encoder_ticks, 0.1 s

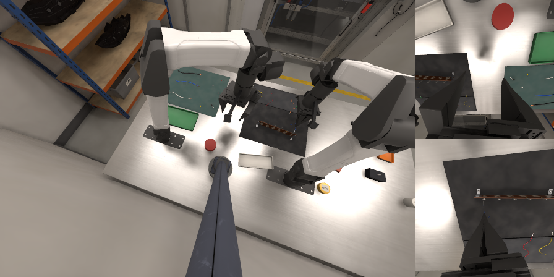R joints 8 10 109 68 90 1, 293 -266 58, -13 -2 -99, -12 99 -1, 0. L joints 58 14 85 80 90 43, 197 25 136, 1 -1 -100, 25 97 -1, 75. Camera -107 18 617, 34 12 -93, 33 -94 0
2140,2165,3288,2822,3073,2064,0,2708,2204,3017,2960,3074,2541,75

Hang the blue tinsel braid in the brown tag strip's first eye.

2143,2162,3293,2819,3074,2072,0,2708,2204,3017,2960,3074,2541,75
